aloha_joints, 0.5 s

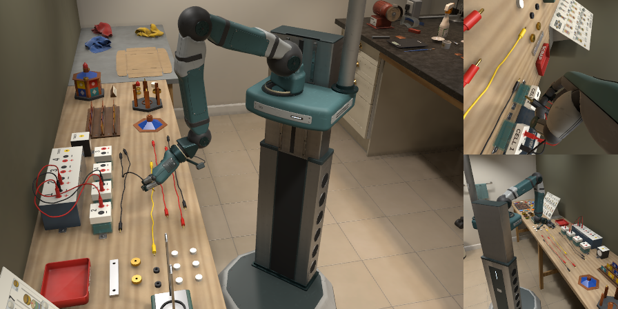R joints 29 59 128 -67 -64, 483 -258 116, 23 -75 -62, 95 30 0, 0, tips 18 38 104, 19 58 107, 6 45 63. Torso joints 828. Base. Camera 1353 645 947, -72 -47 -50, -55 83 1
[0.500, 1.030, 2.227, -1.166, -1.121, 0.00, 0.018, 0.038, 0.104, 0.019, 0.058, 0.107, 0.006, 0.045, 0.063, 0.828, 0.000, 0.000, 0.000]

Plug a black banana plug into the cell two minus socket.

[0.339, 1.064, 2.136, -1.205, -1.354, 0.00, 0.020, 0.055, 0.095, 0.024, 0.038, 0.091, 0.006, 0.045, 0.063, 0.828, 0.000, 0.000, 0.000]
